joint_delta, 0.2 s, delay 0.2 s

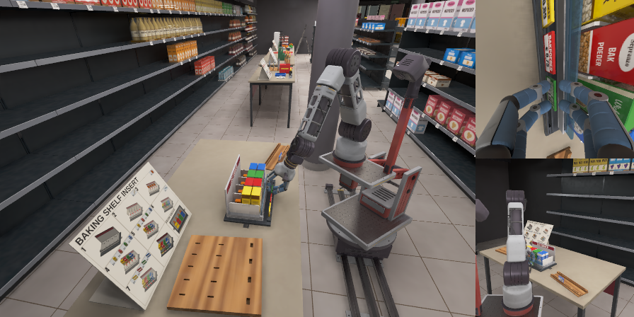R joints -11 28 122 -63 24 108, 834 15 53, 36 -29 -89, 68 -57 46, 12, tips 18 -14 146, 18 14 147, -18 14 147, -18 -14 146. Torso joints 368. Base. Camera 1408 766 747, -41 -77 -49, -87 48 -4

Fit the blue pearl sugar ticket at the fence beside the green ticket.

R502497497512502485499t500500500i500500500m500501500r500500500 B500500500
